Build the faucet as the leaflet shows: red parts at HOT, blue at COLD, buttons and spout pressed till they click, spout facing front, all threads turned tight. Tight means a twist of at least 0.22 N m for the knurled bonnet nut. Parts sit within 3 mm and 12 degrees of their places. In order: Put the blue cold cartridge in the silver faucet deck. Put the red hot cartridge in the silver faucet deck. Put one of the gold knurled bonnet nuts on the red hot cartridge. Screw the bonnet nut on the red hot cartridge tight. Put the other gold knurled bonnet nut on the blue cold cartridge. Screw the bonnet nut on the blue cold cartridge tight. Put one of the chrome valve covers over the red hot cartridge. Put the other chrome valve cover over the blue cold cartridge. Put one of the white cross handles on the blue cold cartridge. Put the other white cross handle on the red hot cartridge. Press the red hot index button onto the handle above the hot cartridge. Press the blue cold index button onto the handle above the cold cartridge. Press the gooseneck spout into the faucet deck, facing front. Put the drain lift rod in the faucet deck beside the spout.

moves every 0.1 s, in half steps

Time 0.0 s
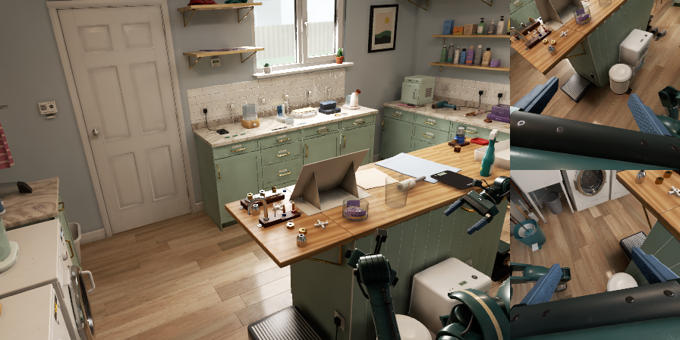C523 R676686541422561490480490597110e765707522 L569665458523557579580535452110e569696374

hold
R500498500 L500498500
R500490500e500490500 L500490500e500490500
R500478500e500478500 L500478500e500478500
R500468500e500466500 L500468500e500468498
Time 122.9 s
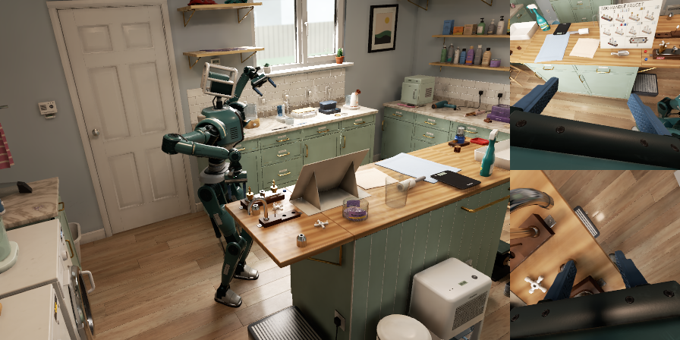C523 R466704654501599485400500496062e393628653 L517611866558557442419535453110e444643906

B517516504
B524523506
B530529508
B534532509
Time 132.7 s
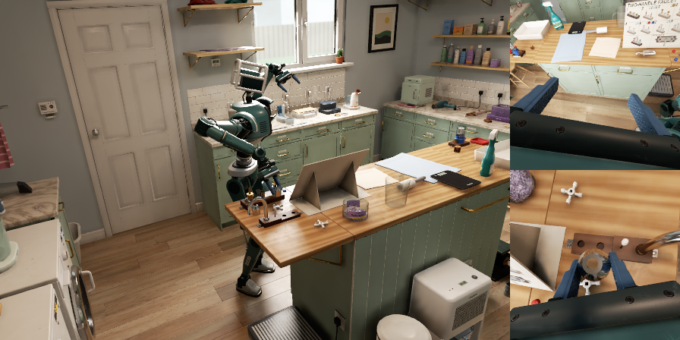C523 R513701658539583460429499430044e427618683 L562611886557557440418535455110e490643928

B492497436
B491496430
B490495426
B490495424
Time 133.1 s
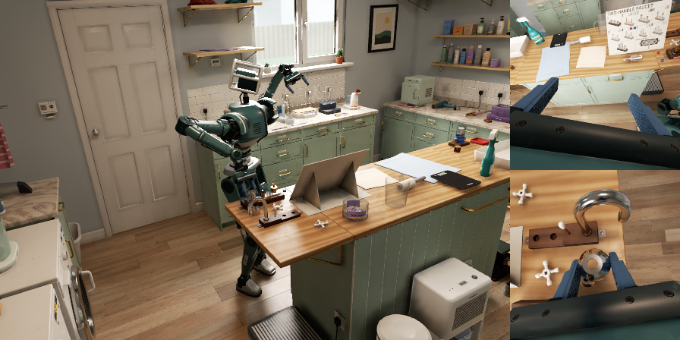C523 R478702653530583453416500446044e399618696 L573611866543557430410535473110e511643923

B490496425
B490496428
B491497433
B492497441
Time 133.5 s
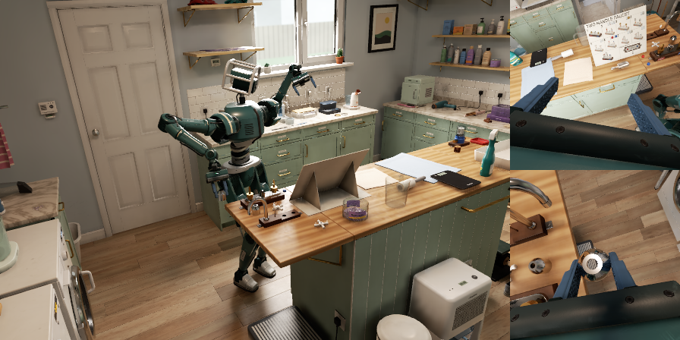C523 R445702655520583448407500463044e373618715 L579611846529557423407535491110e532643912

B493497450
B495497462
B497498474
B498499488
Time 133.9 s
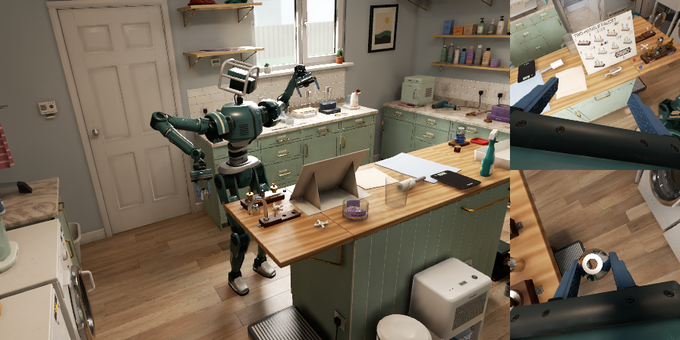C523 R422702661513583446403500476044e361618728 L581611832518557420406535504110e542643904

hold
hold
hold
hold
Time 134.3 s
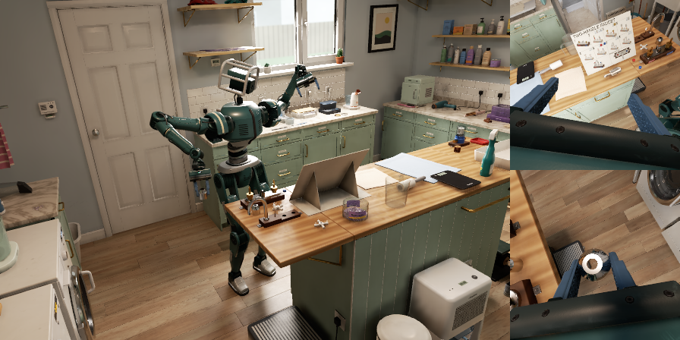C523 R421701661512583446403500477044e360618728 L581611830517557419407535505110e542643904

hold
hold
R520496502500496500500
R544492506500492500500
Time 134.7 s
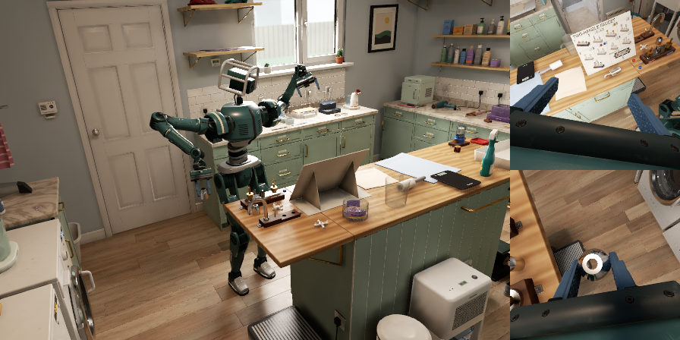C523 R423701662513583446403500475044e360618728 L581611830517557419407535505110e542643904

R570490508500486500500
R587486510500482500500
R599484511500480500500
R603484511500480500500
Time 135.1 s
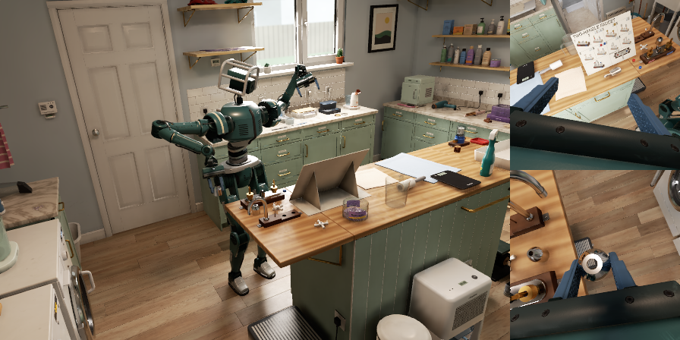C523 R439699664519583448406499465044e363627718 L581611830517557419407535505110e542643904

R605484513498480500500
R605484517498478500500
R604486523500478498500
R604488529500478498500
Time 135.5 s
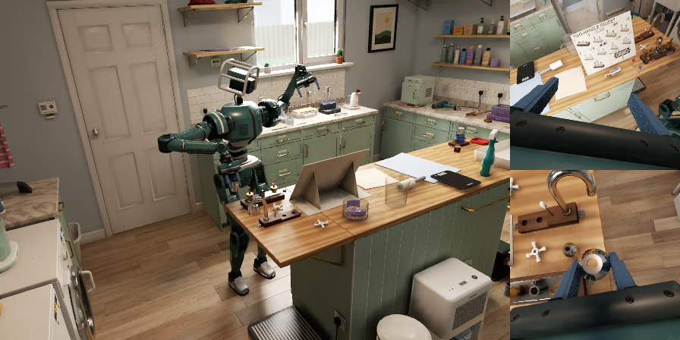C523 R462695667527583451413500451044e373643704 L581611830517557419407535505110e542643904

R601490535500476500500
R599492541498476500500
R596494549498476500500e586558457
R591498558500476500500e588548464
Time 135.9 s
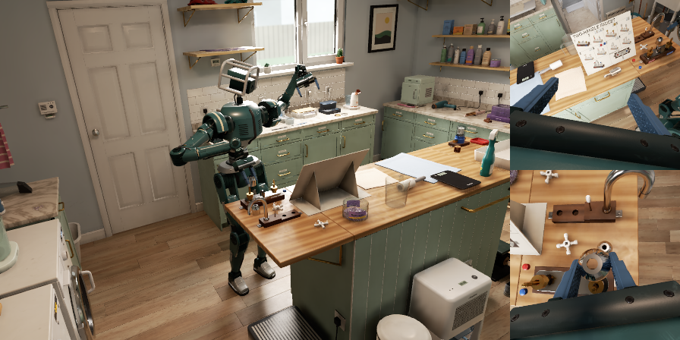C523 R486693677536583457424499435044e390658693 L581611830517557420407535505110e542643904

R585500564500476500500e587542472
R580502571500476500500e586538478
R578504575500476498500e588534484
R573506577500476498500e587530490
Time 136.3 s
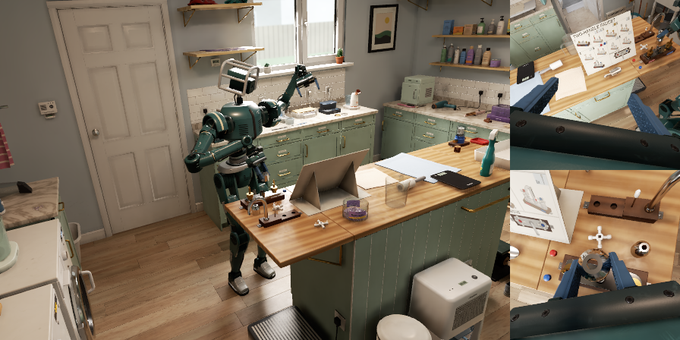C523 R501694691542583463435499424044e409667687 L581611830517557420407535505110e542643904

R566506572500478500500
R557506561500480500500
R538514542502486500500
R520522522
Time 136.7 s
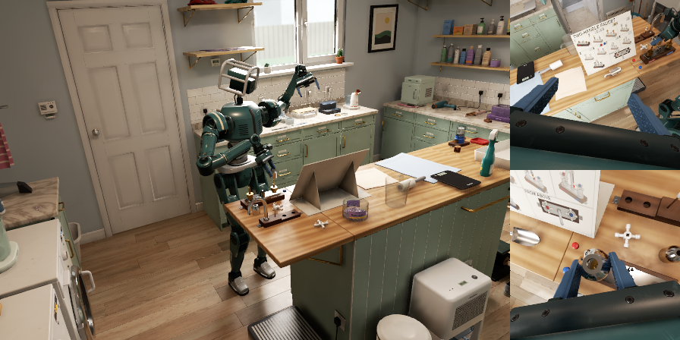C523 R514696703547583470447499415044e424672687 L581611830517557420407535505110e542643904

R507516509500498498500
R502506504
hold
R500500500
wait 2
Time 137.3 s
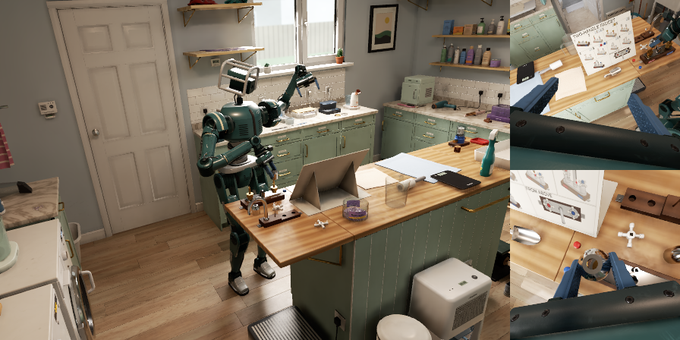C523 R515698705548583470447500415044e424673687 L581611830517557419407535505110e542643904

hold
R502500500500500502500
hold
hold
hold
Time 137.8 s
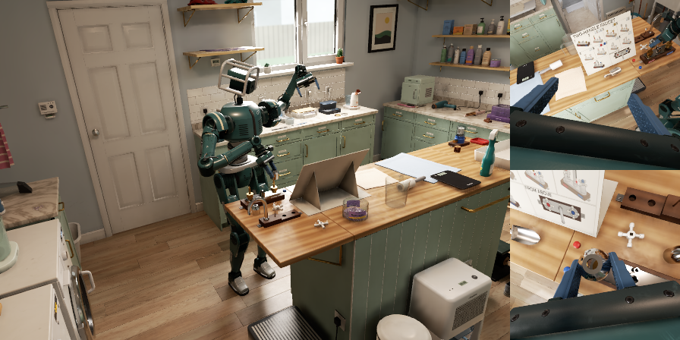C523 R515698705547583470447499415044e425673687 L581611830517557419407535505110e542643904

R496516500
R492536499
R492550499
R496554500
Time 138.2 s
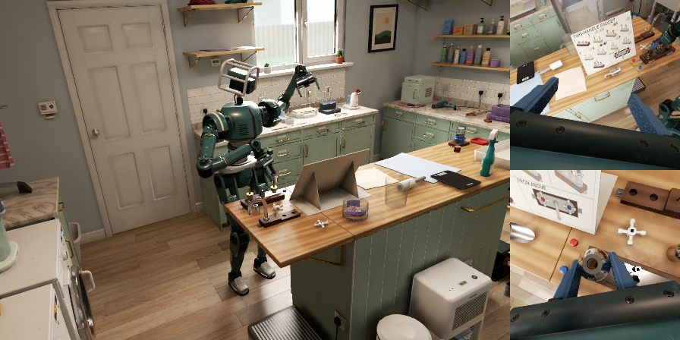C523 R514705704547583470447499415044e422676689 L581611830517557419407535505110e542643904

R500550500
R500542500
R500534500
R500532500
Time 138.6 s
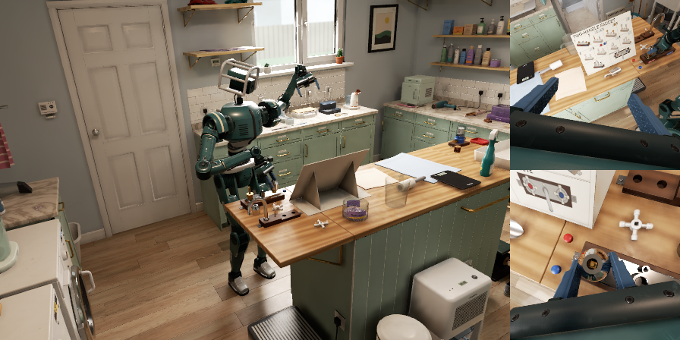C523 R514714704547583470447499415044e420679691 L581611830517557419407535505110e542643904

R500530502
R500526502
R498514500
hold
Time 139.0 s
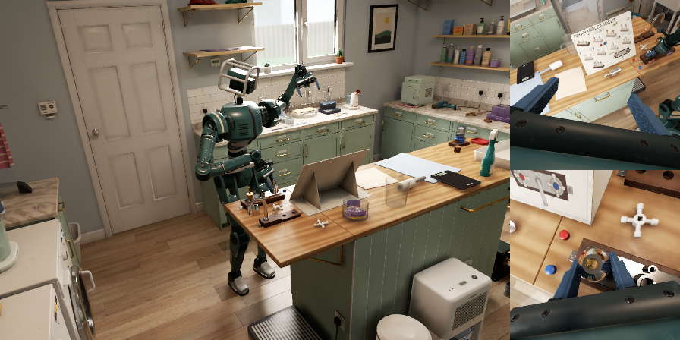C523 R514719704547583470447499415044e419681692 L581611830517557419407535505110e542643904

R500502500
hold
R500502500500500500514
hold
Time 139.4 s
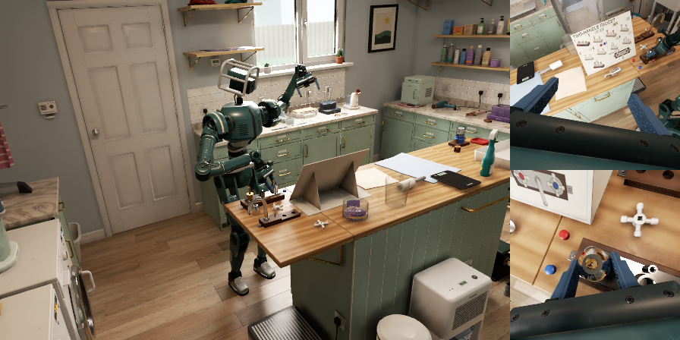C523 R514720704547583470447499415053e419681692 L581611830517557419407535505110e542643904

hold
hold
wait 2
R500482500
R500464500
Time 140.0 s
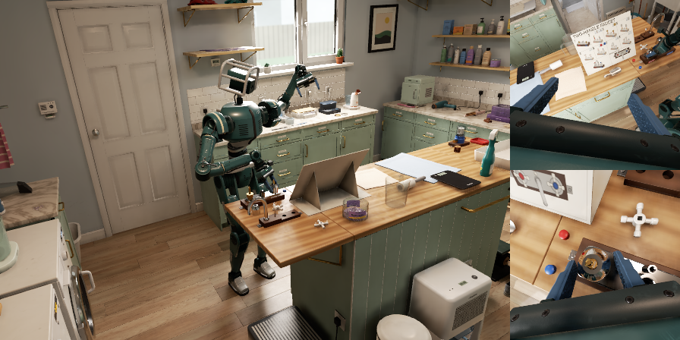C523 R514720704547583470447499415058e419681692 L581611830517557419407535505110e542643904

R500454500
R500450500e511476485
R502448498
R499450494502502500504
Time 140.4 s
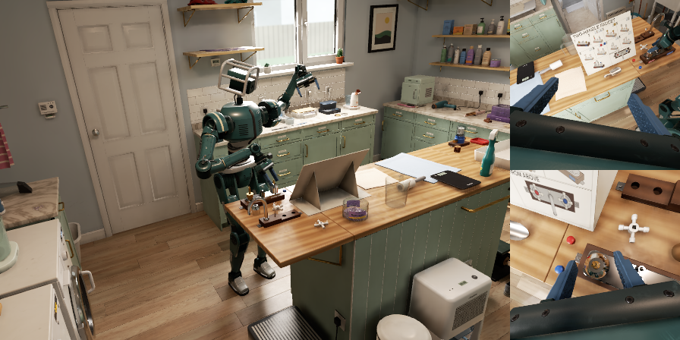C523 R514709704547583470447499415058e421676689 L581611830517557419407535505110e542643904

R486454477502508502500
R470460451503516506500
R456476430505522507500
R447494415505528508500
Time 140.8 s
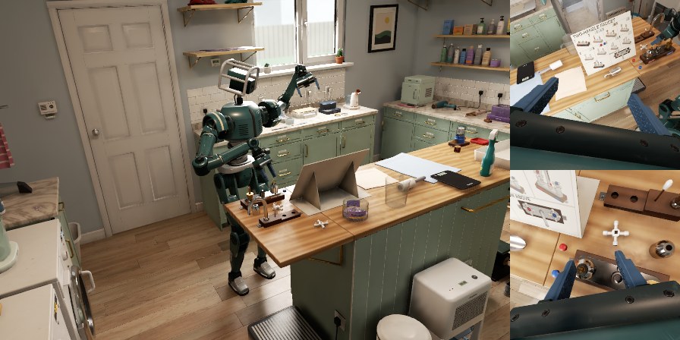C523 R508699695541585468439500421062e417671687 L581611830517557419407535505110e542643904

R444510411507528509500
R445522413507528507500
R447536417505528507500
R451548423505526507500
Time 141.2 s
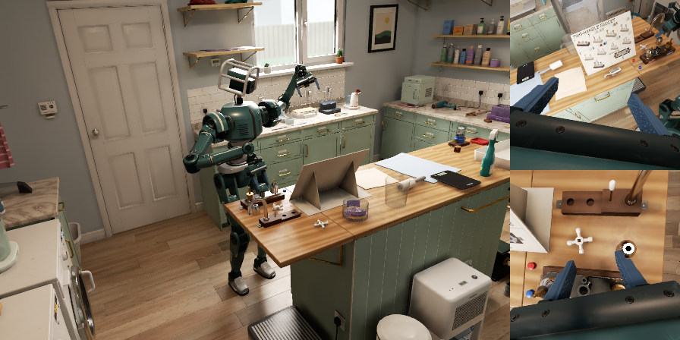C523 R496704677530589465424500435062e406668689 L581611830517557419407535505110e542643904

R458554434506522505500
R465554447506518505500
R475542462504512502500
R484528475502508502500
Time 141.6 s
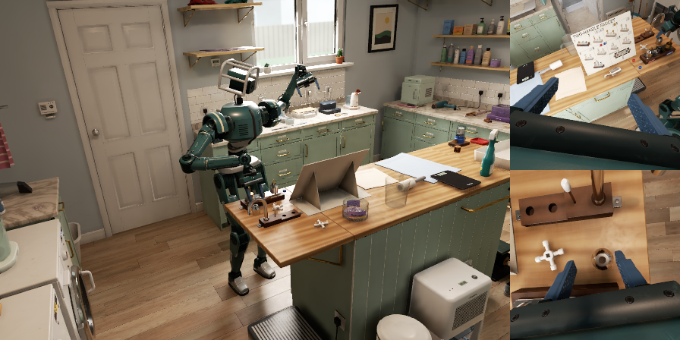C523 R489714666522591465416500446062e401668690 L581611830517557419407535505110e542643904

R491514487
R498506496500502500500
hold
R500500500
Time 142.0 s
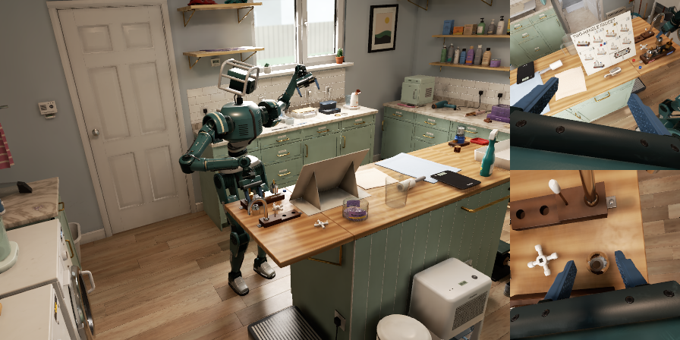C523 R487717663521591465415500448062e401669691 L581611830517557419407535505110e542643904

R500502500
R500518500
R500536502
R500548502
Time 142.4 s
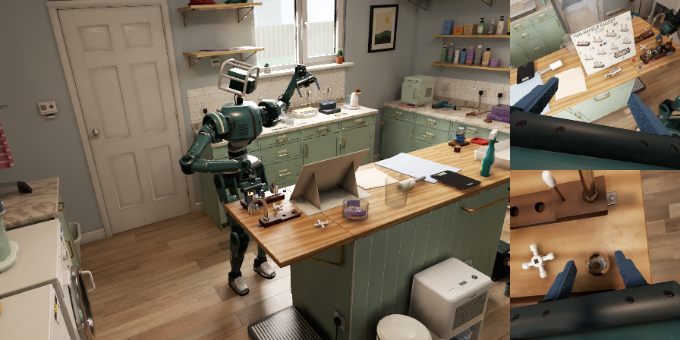C523 R487721663521591465414500448062e401670691 L581611830517557419407535505110e542643904

R500552502e502510504
R500544500
R500530500
R500516502
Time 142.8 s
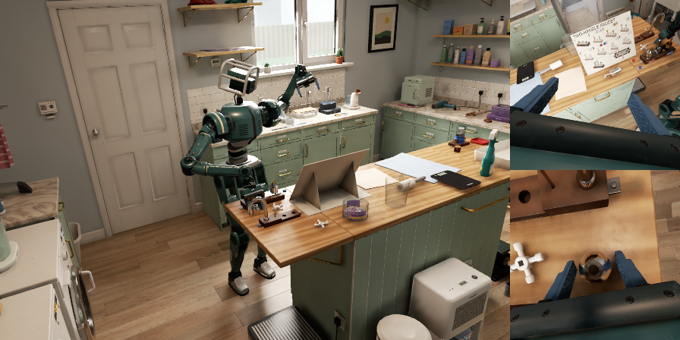C523 R487730663521591465414500448062e401672692 L581611830517557419407535505110e542643904

hold
R500500500
hold
R498500500500500500460
R498500500500500500460
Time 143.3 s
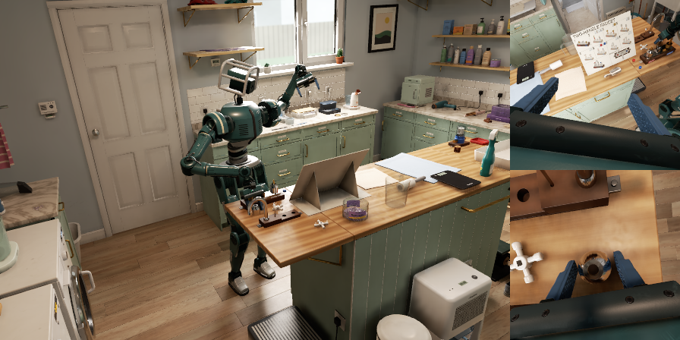C523 R487731663521591465414500448058e401672692 L581611830517557419407535505110e542643904

R500500500500500500460
R502500500500500500460
R500500500500500500490
R500500500500500500490
R500500500500500500490
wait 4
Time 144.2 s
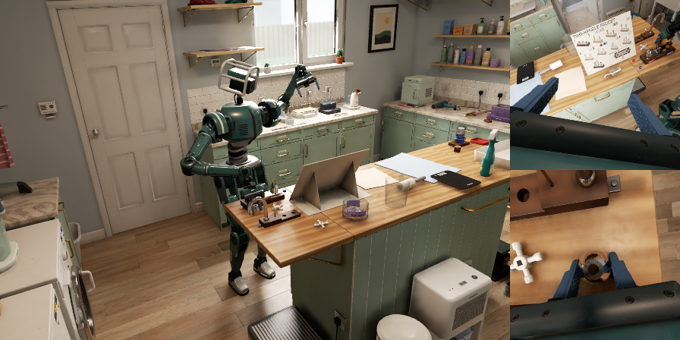C523 R487731663521591465414500448044e401672692 L581611830517557419407535505110e542643904

R500482504
R497460510
R494436518500498500500
R492424527500496500500
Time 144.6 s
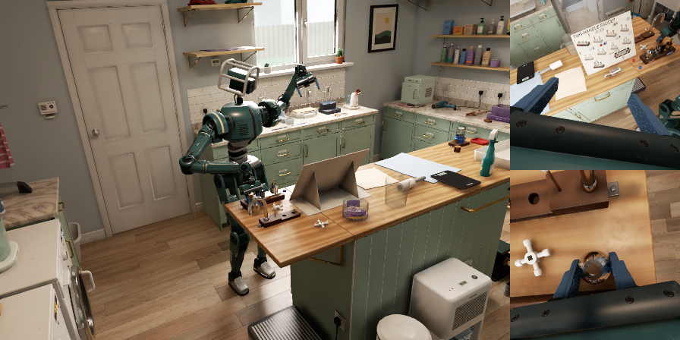C523 R487723666522591465415500448044e400670692 L581611830517557419407535505110e542643904

R489414531
R489410537500496500500
R488412545
R483420553502496502500
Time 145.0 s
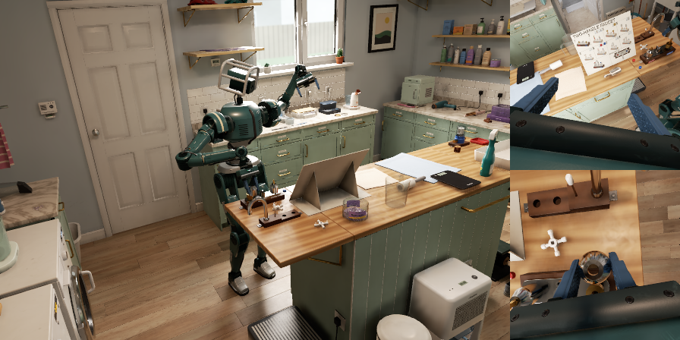C523 R484706672523591465416500445044e397663691 L581611830517557419407535505110e542643904

R481446561502494502500
R480474565500492500500
R486500549500494500500
R491514529
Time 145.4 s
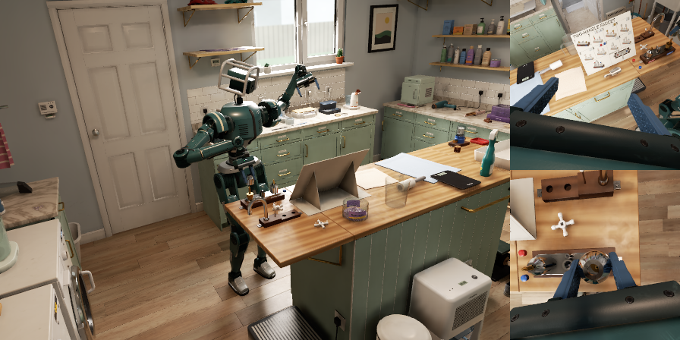C523 R481696685524591466419500442044e394661691 L581611830517557419407535505110e542643904

R497514514
R500506504
hold
hold
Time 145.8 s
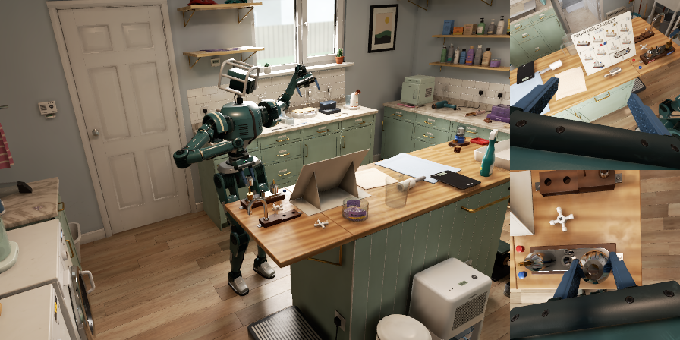C523 R480699688524591467419500441044e394661691 L581611830517557419407535505110e542643904

R498518498
R498536496
R498550498
R500554500
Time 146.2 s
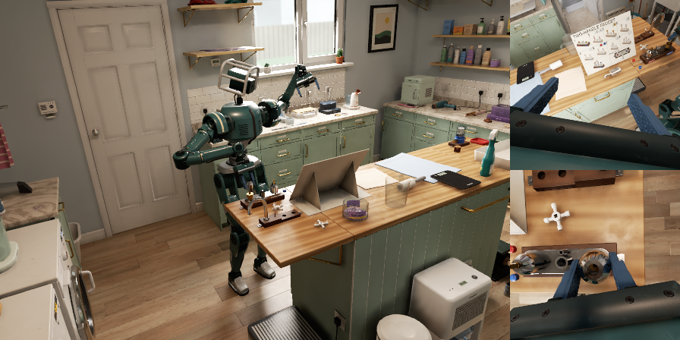C523 R480707687523591467419499441044e393663692 L581611830517557419407535505110e542643904

R500550500
R500542500
R500536500
R500532502
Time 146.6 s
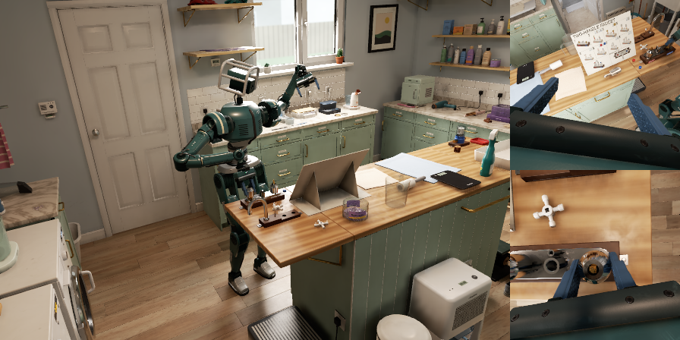C523 R480716687523591467419499441044e392666694 L581611830517557419407535505110e542643904

R500528502e500500500
R500524500e500500500
R500514500
R500506500
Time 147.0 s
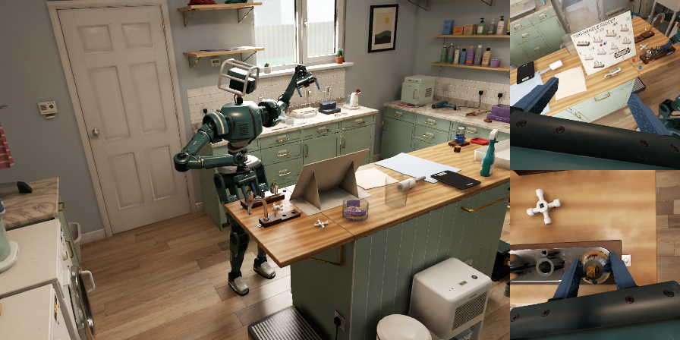C523 R480720687524591467419500441044e392667694 L581611830517557419407535505110e542643904

hold
hold
R500502500500498500514
hold
R500500500500500500500
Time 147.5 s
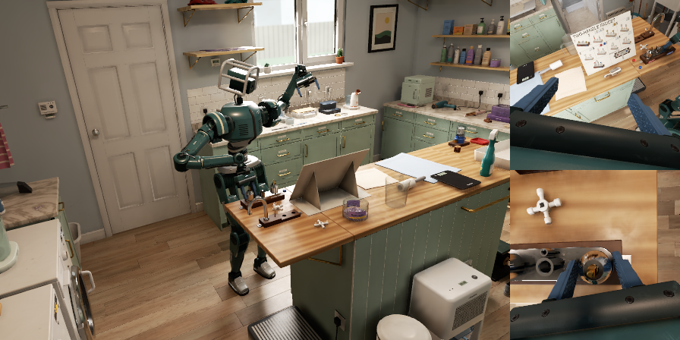C523 R480720687524591467420500441055e392667694 L581611830517557419407535505110e542643904

hold
R500500500
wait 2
R500478500
R500456500
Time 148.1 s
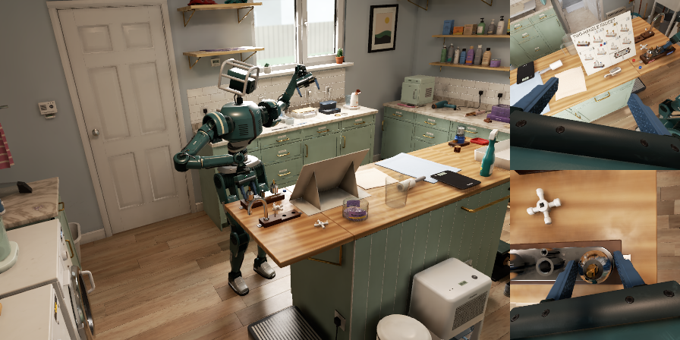C523 R480719687524591467419500441058e392666694 L581611830517557419407535505110e542643904

R500442498
R498438498
R492436497
R480440494
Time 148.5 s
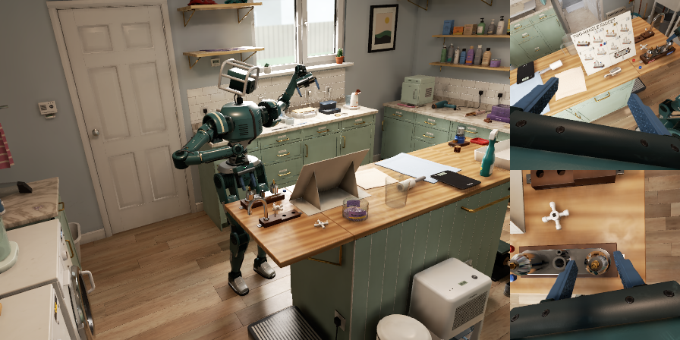C523 R479706687524591467419500441058e392662693 L581611830517557419407535505110e542643904

R447460485498502500500
R412480476498502498500
R394492473498502496500
R390492470496502496500
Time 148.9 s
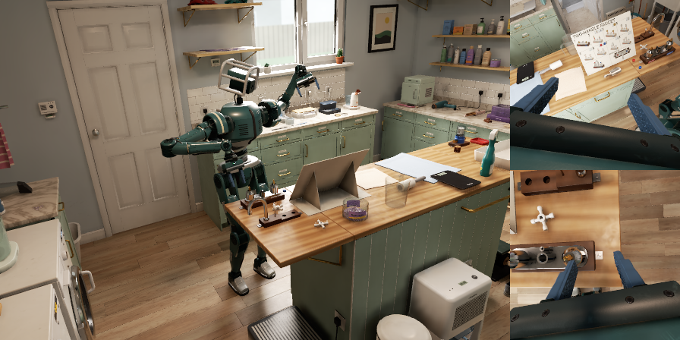C523 R466700683525591466419500441058e374645703 L581611830517557419407535505110e542643904

R392492470496502498500
R390492470498502498500e447386604
R390490468496504498500e459404605
R390490468496504496500
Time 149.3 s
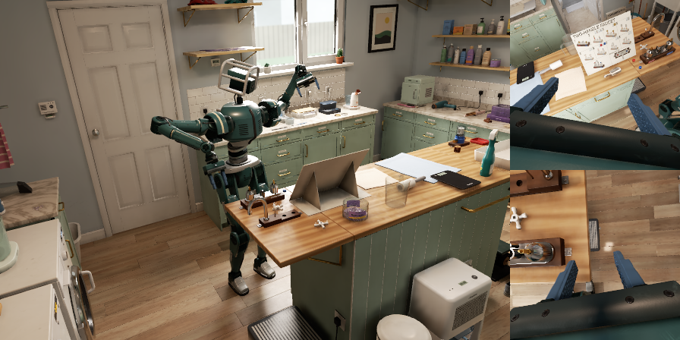C523 R439698676526589462418500443058e361620725 L581611830517557419407535505110e542643904

R398492471496502498500
R408492474496502498500
R430494480
R451496486498500500500
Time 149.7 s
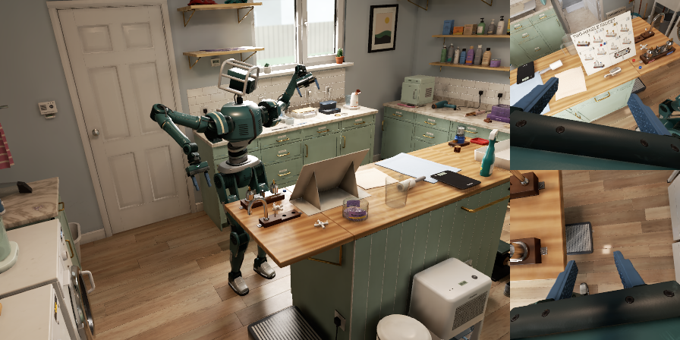C523 R420696671527588460417500444058e360609739 L581611830517557419407535505110e542643904

R476500494
hold
R500500500
hold
B500500501
B501500507
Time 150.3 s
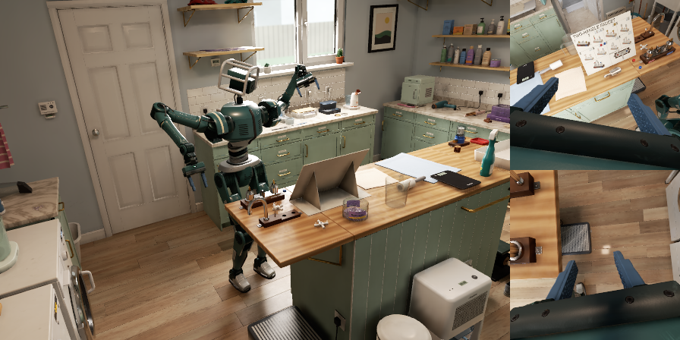C523 R417696670527587460418500443058e360608740 L581611830517557419407535505110e542643904

B503501518
B504502532
B506503544
B507504555
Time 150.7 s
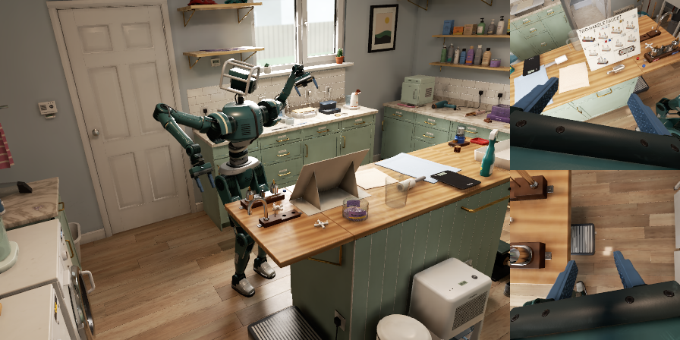C523 R430696666531587463423500436058e368608731 L580611840524557421406535497110e535643910

B509505563
B509505570
B510505574
B510505576
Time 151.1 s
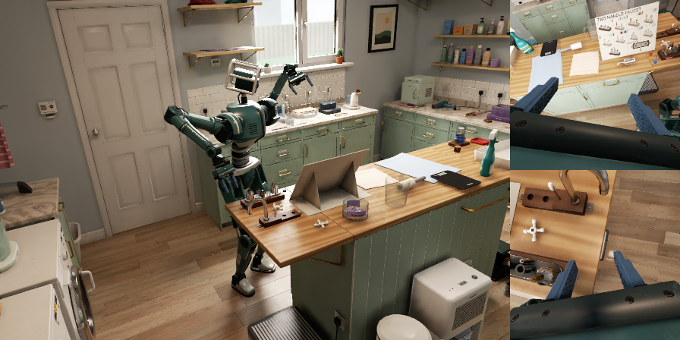C523 R459696661537588469435500424058e389608711 L576611858538557427408535480110e516643921

B510505576
B509505573
B509504567
B508504559
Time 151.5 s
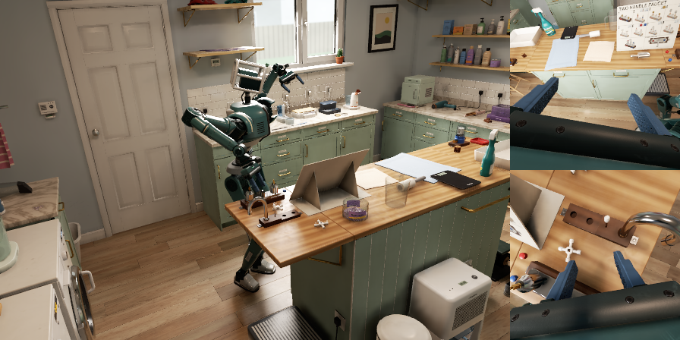C523 R495696661543588478454500411058e415608695 L565611880553557437415535461110e494643927

B507503549
B505503538
B503502526
B501501513
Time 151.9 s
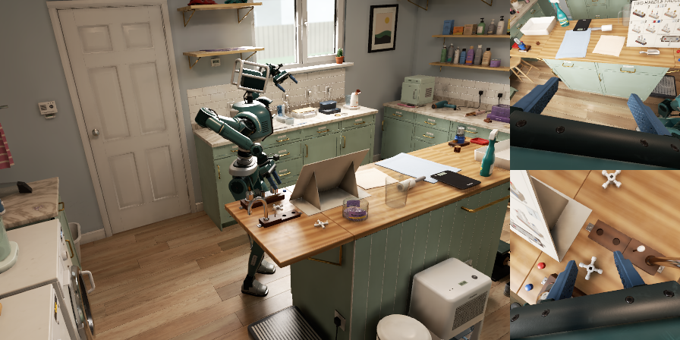C523 R518696666545588484467500406058e431608689 L556611893561557445422535449110e481643929

hold
hold
hold
hold
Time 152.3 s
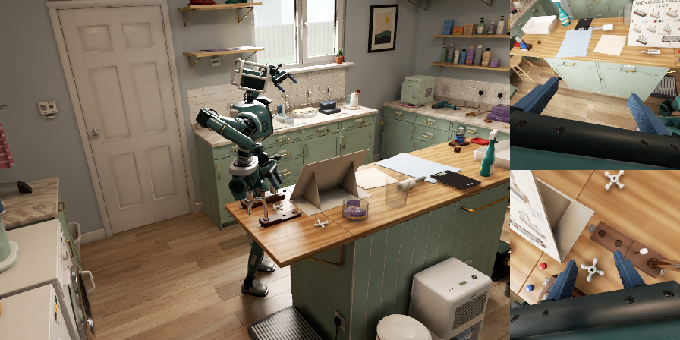C523 R519696666546588484468500405058e432608689 L556611893562557446422535448110e480643929

R510502483500494500532
R521508462500488500500
R533512441500480498500
R543514425498476498500
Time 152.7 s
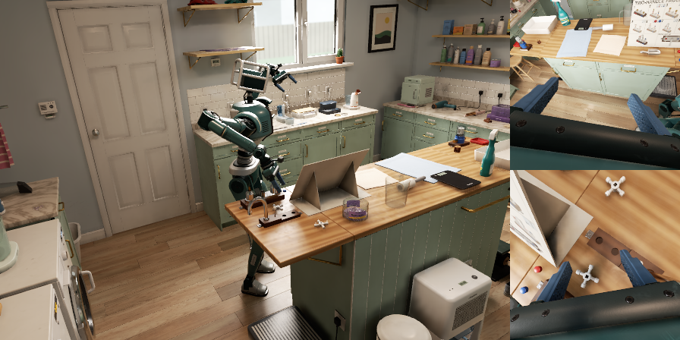C523 R523698659547587488476500403081e434613684 L556611893562557445422535448110e480643929

R548516416498472498500
R550516412498470498500
R554520412498470498500
R559524419498472498500
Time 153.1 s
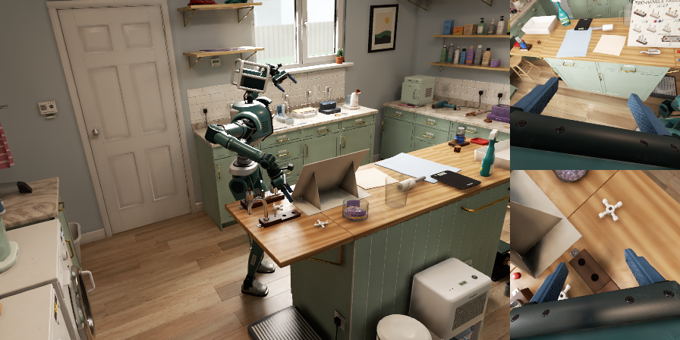C523 R534701641550586499497500400090e444628674 L556611893562557445422535448110e480643929

R567532428498474498500
R574538438498476498500
R580546453498478498500
R583552467498482498500
